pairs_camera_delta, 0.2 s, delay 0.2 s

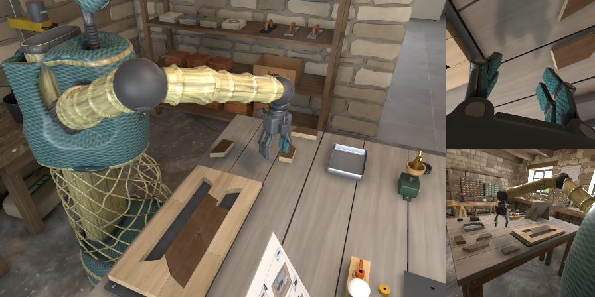R 180 4 1189, 0 81 58, 89 -27 37, 71. Camera 800, -1 -81 -58

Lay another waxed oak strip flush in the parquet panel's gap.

position x=+72 y=-55 z=+77 rotation rx=+0.0 ry=-14.6 rz=-11.0
